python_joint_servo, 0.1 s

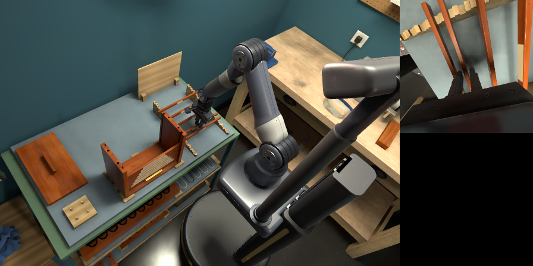R joints 1 52 99 0 29 -92, 464 -10 71, 0 0 -100, 100 1 0, 18. Torso joints 580. Base. Camera -63 687 1146, 36 -49 -79, -65 -74 17
arm.servo_j([0.026, 0.906, 1.734, -0.001, 0.499, -1.609])
arm.gripper.move(0.018)
torso.move(0.580)
base.move(0.000, 0.000, 0.000)

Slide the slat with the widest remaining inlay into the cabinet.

arm.gripper.move(0.000)
